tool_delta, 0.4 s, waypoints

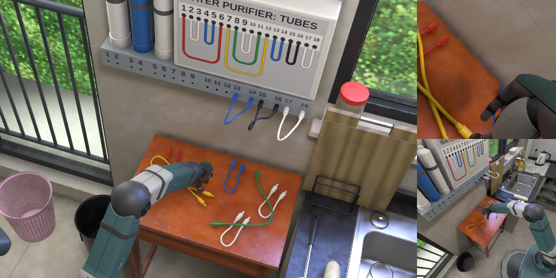R 52 1575 1068, 10 99 -7, 38 2 92, 12, tips 15 28 124, 15 66 125, 6 43 74. Base. Camera 1649, 3 78 63, 100 -4 0

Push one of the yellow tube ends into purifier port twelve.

R499503511500500500501t500500500i500500500m500500500 B500500500
